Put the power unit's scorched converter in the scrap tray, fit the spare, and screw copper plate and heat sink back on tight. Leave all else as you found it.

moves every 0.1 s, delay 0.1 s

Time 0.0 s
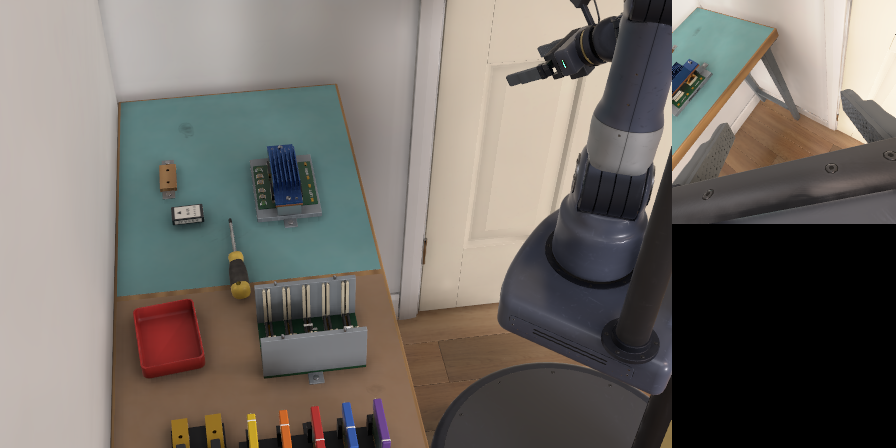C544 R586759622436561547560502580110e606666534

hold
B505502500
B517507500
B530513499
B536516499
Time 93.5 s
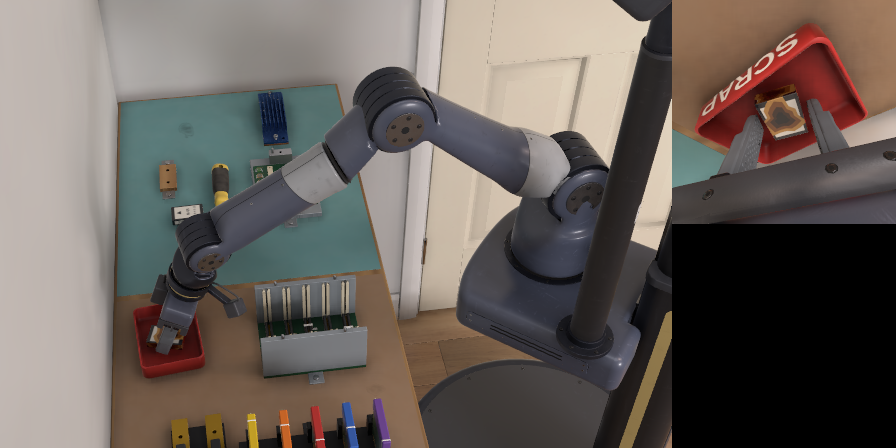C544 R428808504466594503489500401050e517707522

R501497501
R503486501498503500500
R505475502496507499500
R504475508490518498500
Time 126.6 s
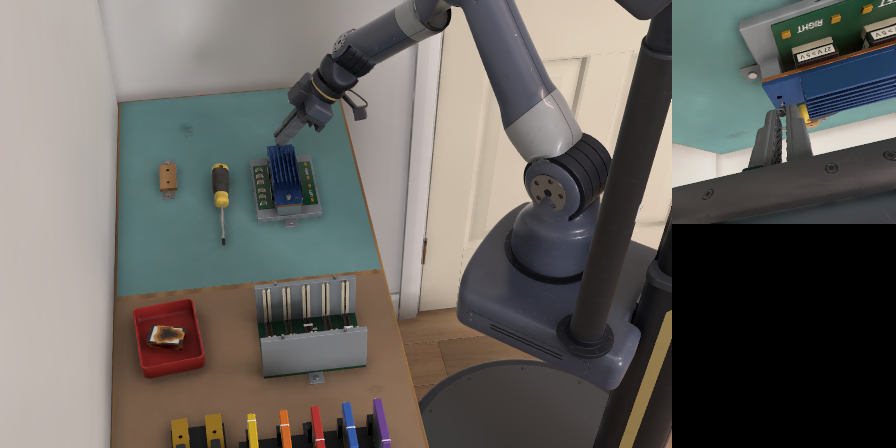C544 R471797616441580490516500401008e548686583

R500499500504501478500
R500499500504501478500
R500499500504500478500
R500499501504500478500
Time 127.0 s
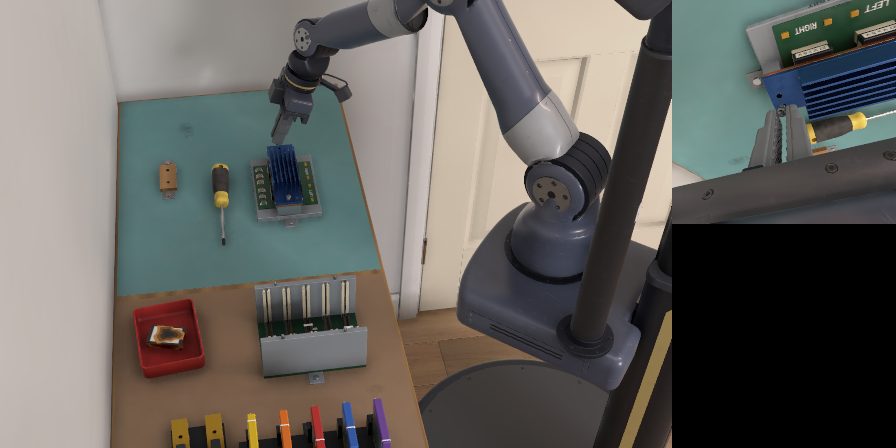C544 R470796616470595495516500401008e542688579

R500499501505501478500
R500500500504501479500
R500500499503500480500
R500500500503500482500
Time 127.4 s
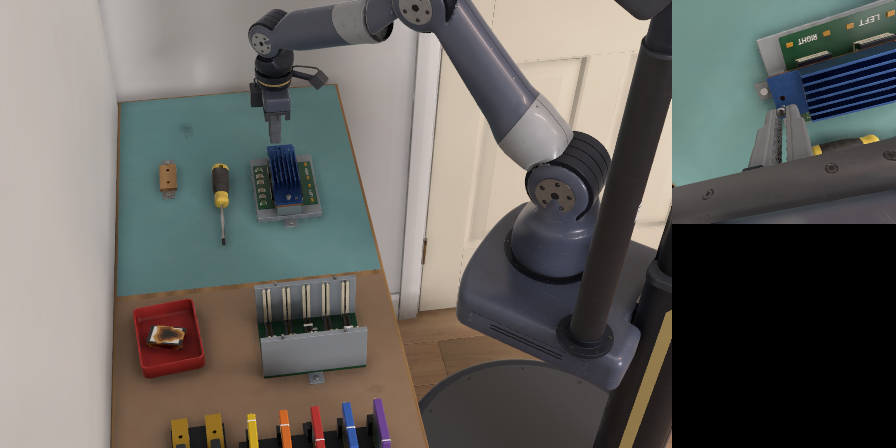C544 R469796617502600500515500401008e532696578

R501500500502500489500
hold
hold
hold
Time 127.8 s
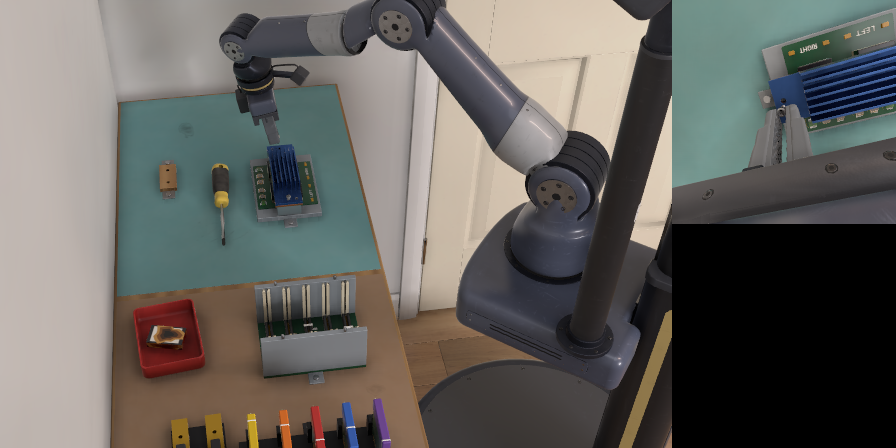C544 R469797617519598503515500401008e526702578

hold
R501501500
R502503500
R503505499
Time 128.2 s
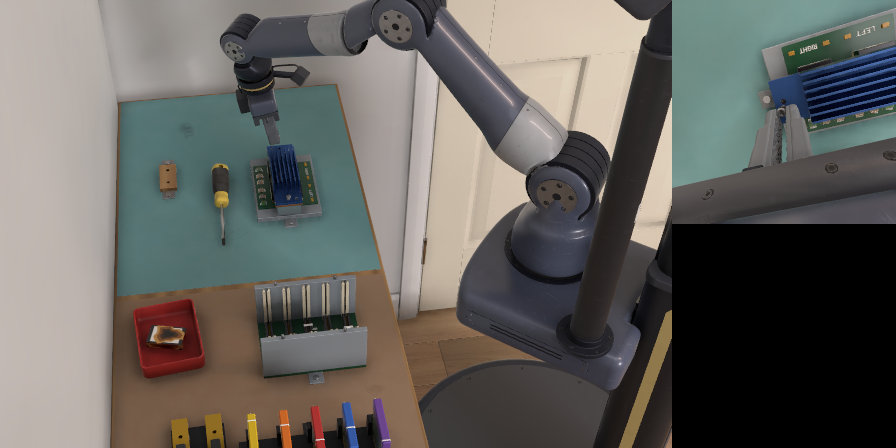C544 R469797617519598503516500401008e526702578

R503505499
hold
R502500500
R502500500
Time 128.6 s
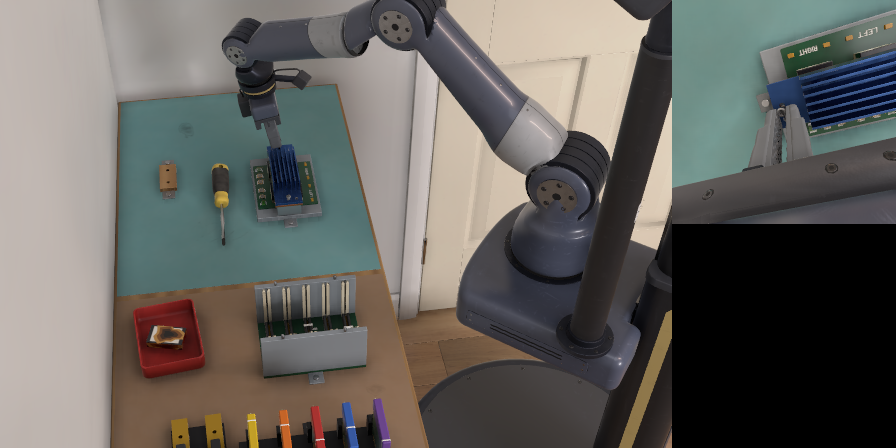C544 R470799616519598503516500401008e526702578

R501501500
hold
R500501501
R501502500
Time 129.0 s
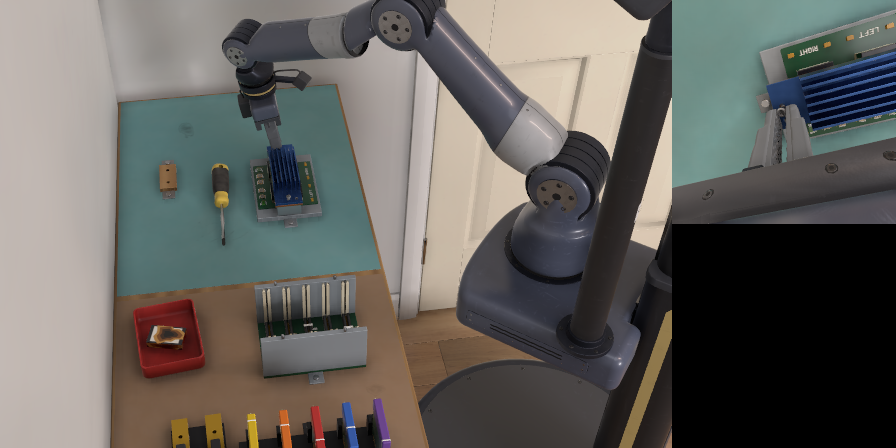C544 R470799616519598503516500401008e526703578

R501502500
hold
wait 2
R501500500
R501501500
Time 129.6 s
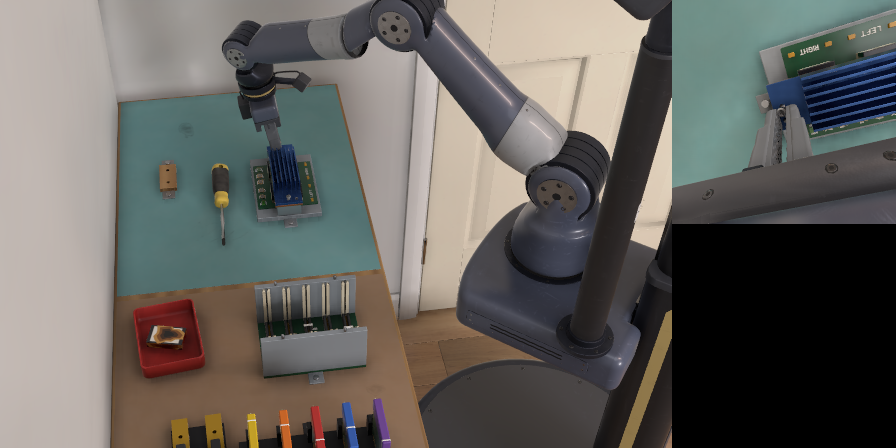C544 R470800616519598503516500401008e526703579

R502502500
R502502500
R501501500
hold
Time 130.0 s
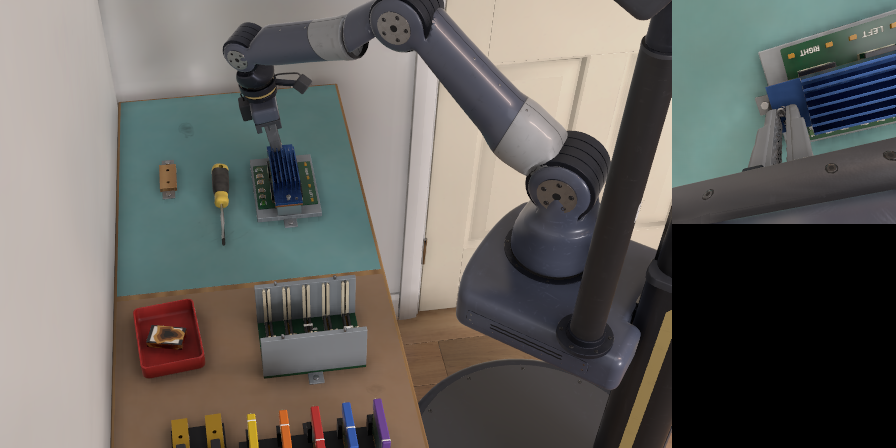C544 R470801616519598503516500401008e526703579

hold
hold
R501500501500500500508
hold
hold
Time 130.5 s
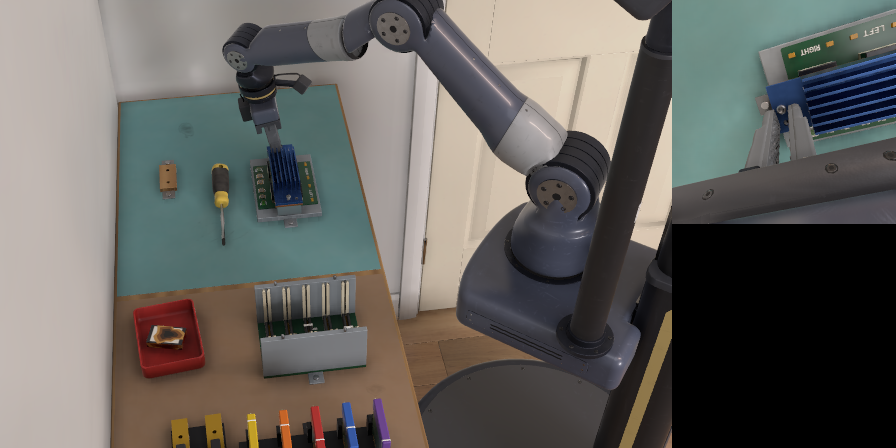C544 R470802617519598503516500401016e525704579

hold
R501497500
R501490499
R501481499500500500514
R501477500
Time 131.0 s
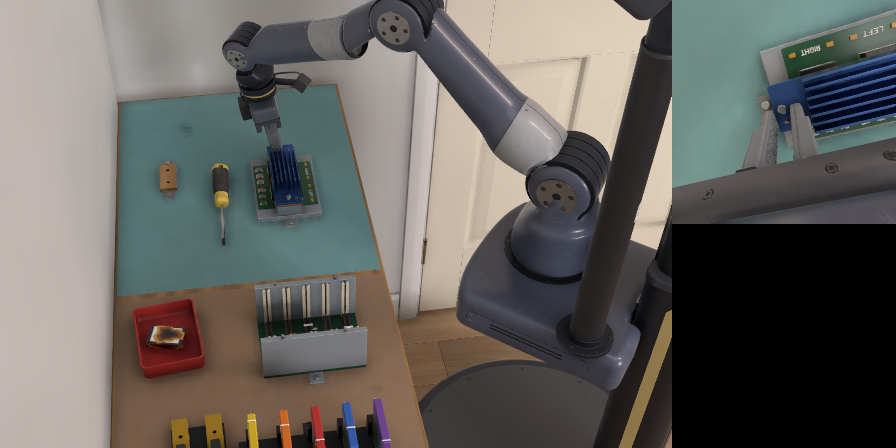C544 R470800617519598503516500401016e526703579

R501477500
R501485500
hold
hold
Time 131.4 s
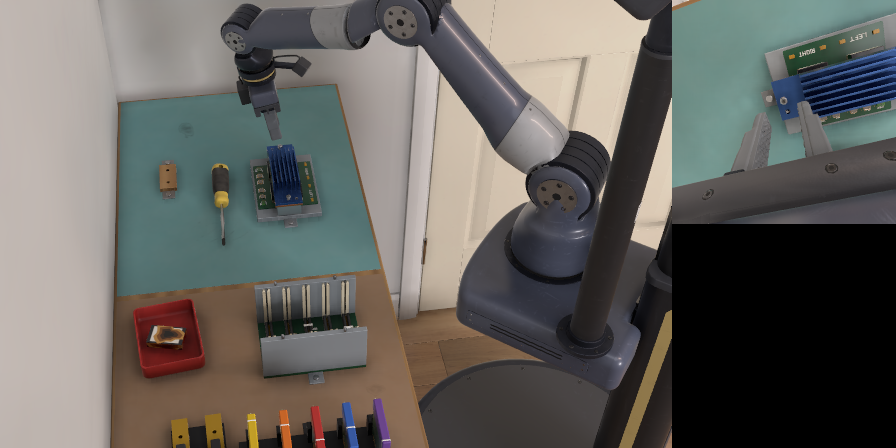C544 R470792617519598503516500401030e528700578

hold
hold
R488498496496487501522
R475497492492475503500
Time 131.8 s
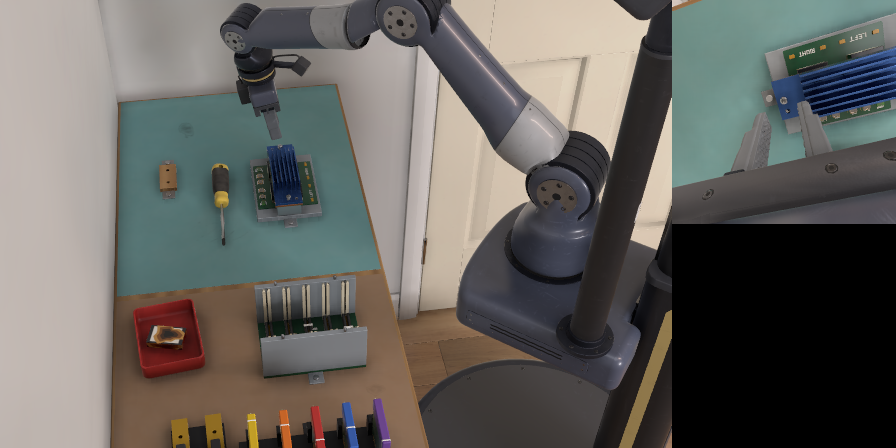C544 R469791616519598502518499402030e528700578

R471496490489468504500
R474494491489466505500
R477494492489465506500
R479493492489465506500
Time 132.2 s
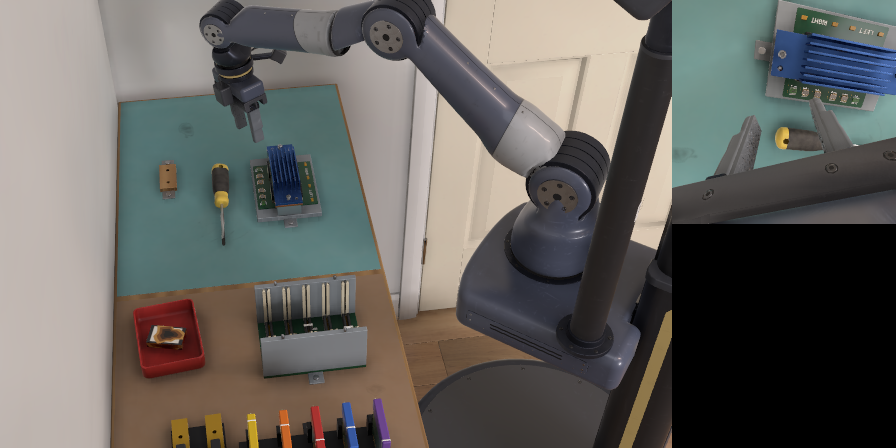C544 R457790613513599494562487422052e523707579

R480493493490465507500
R481494494490465509500
R483494494491465510500
R484495494491465510500
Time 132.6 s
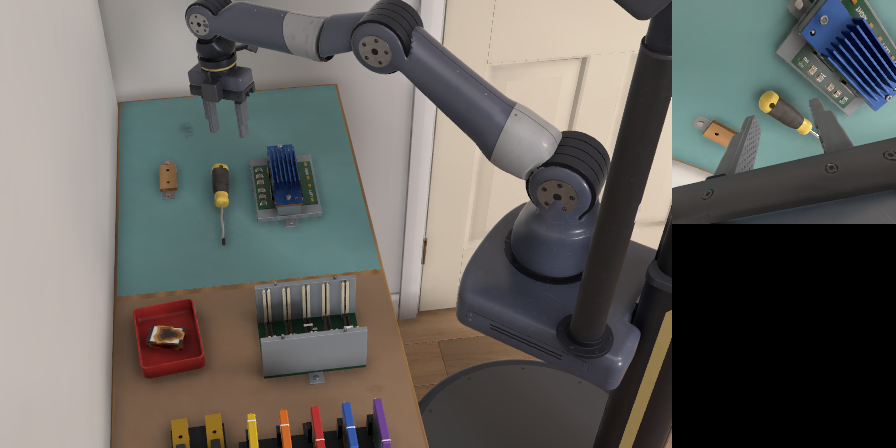C544 R448787610508598484594488467052e519715580

R487497495492469509500
R490500497494473509500
R496500498497484506500
R500499499499494502500
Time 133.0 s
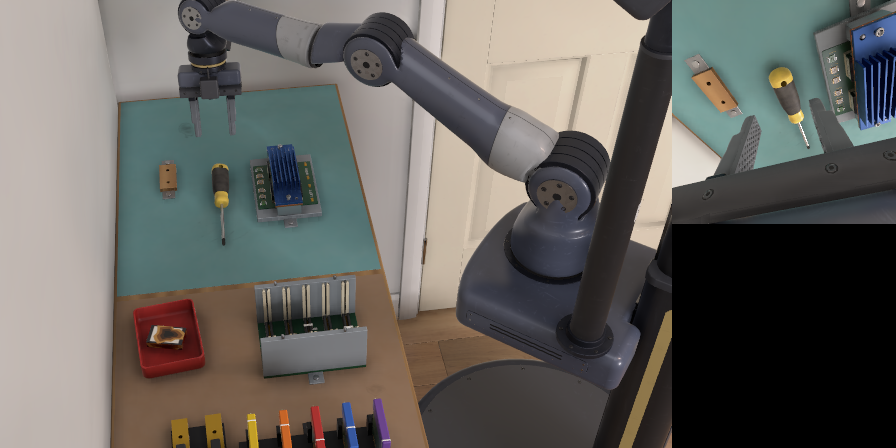C544 R442787608503597477599499510052e516722583

hold
R501500500
hold
hold
R502512498
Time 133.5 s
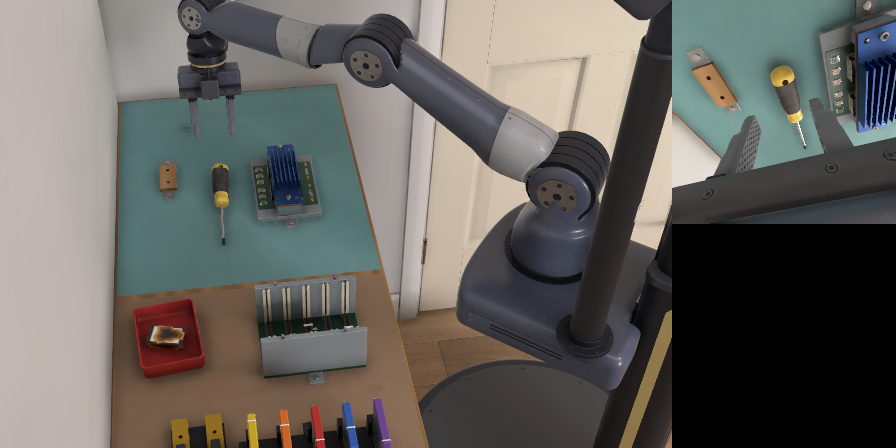C544 R442787608503597476599500512052e515723583

R502525497
R503533495
R503535495500501501500
R503534494
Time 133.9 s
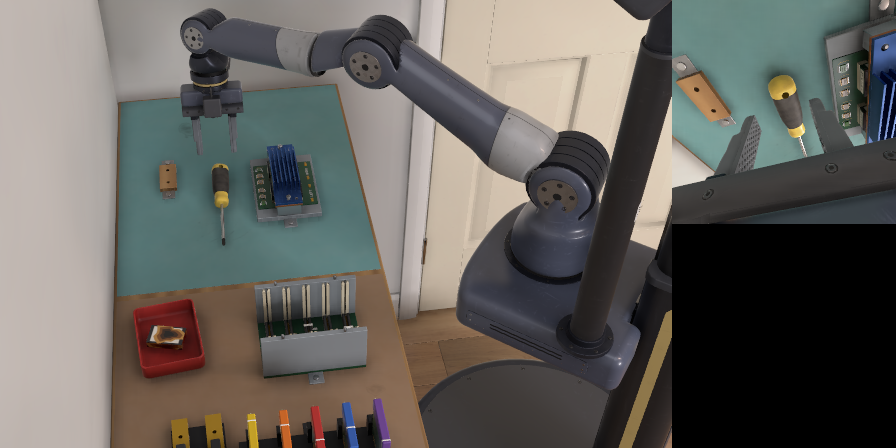C544 R443798606503597476599500512052e515723582

R502530494
R501524494
R501517496500500500500
R502509497
